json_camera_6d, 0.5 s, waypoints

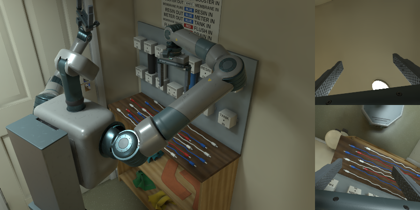R 76 -83 1282, 2 85 52, -81 -29 51, 128. L -376 -548 1408, 22 -54 -81, -52 -77 37, 128. Base. Camera 1042, -2 -85 -52
{"right": {"position": [0.076, -0.083, 1.282], "rotation": [-0.583, 0.429, -0.689, -0.812, -0.291, 0.506], "gripper": 0.128}, "left": {"position": [-0.376, -0.548, 1.408], "rotation": [0.828, -0.341, 0.446, -0.517, -0.772, 0.370], "gripper": 0.128}, "base": [0.000, 0.000, 0.000]}

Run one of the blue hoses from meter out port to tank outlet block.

{"right": {"position": [0.076, -0.083, 1.281], "rotation": [-0.583, 0.430, -0.689, -0.812, -0.291, 0.506], "gripper": 0.128}, "left": {"position": [-0.253, -0.459, 1.451], "rotation": [0.328, -0.691, 0.644, -0.506, -0.704, -0.498], "gripper": 0.128}, "base": [0.000, 0.000, 0.000]}
